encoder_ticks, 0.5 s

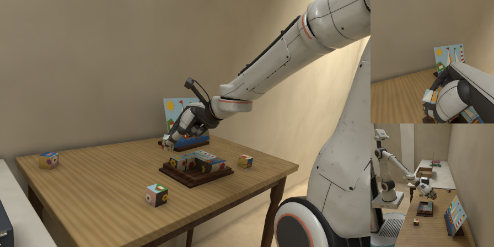R joints 25 -14 136 -95 -12 137, 583 -137 114, 50 31 -81, 69 -70 16, 18, tips 21 40 176, 22 95 178, 9 64 88, -15 61 80, -31 59 72. Torso joints 335. Base. Camera -23 416 349, 69 -70 -21, -69 -71 11
2333,1891,3598,972,1906,3601,18,21,40,176,22,95,178,9,64,88,-15,61,80,-31,59,72,335,0,0,2048

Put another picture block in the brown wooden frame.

2509,1944,3535,912,1557,3621,3,23,61,170,25,74,172,9,64,88,-15,61,80,-30,59,73,335,0,0,2048
